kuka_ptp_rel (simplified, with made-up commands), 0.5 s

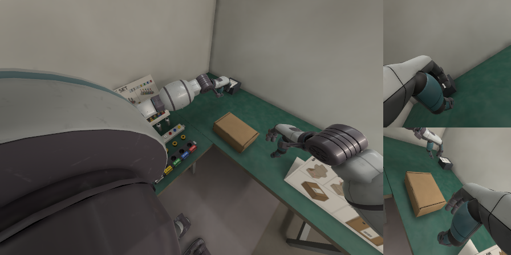R joints 73 39 -74 123 44 -71 43, 569 28 1005, 0 0 -100, 78 62 0, 62, tips 21 16 153, 30 99 155, 6 99 155. L joints 28 49 -15 96 27 -37 26, 781 468 944, 45 1 -89, -89 -2 -45, 29, tips 21 -34 153, 30 -82 154, 6 -83 154. Torso joints 543. Base. Camera 111 56 1513, 40 46 -80, 75 -66 0

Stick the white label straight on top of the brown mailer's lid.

L: PTP_REL {A1 10.18, A2 -1.61, A3 -5.52, A4 -19.26, A5 5.54, A6 17.33, A7 -7.81}
L: GRIP(29.7)
